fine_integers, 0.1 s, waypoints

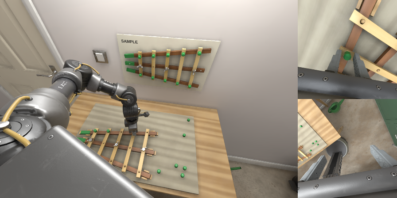R 453 -358 539, 0 0 -100, 0 -100 0, 110. L 423 348 48, 0 0 -100, -76 -65 0, 31. Base. Head 33 47. Camera 117 43 781, 58 37 -73, 54 -84 0
45313,-35816,53908,-31415,10,5,11000,42274,34753,4796,28488,-13217,78,3077,0,0,0,5715,8128

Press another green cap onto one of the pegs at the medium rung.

45322,-35807,53908,-31414,10,5,11000,42807,33973,7901,28553,-13183,20,3077,-93,2,-10,5715,8128
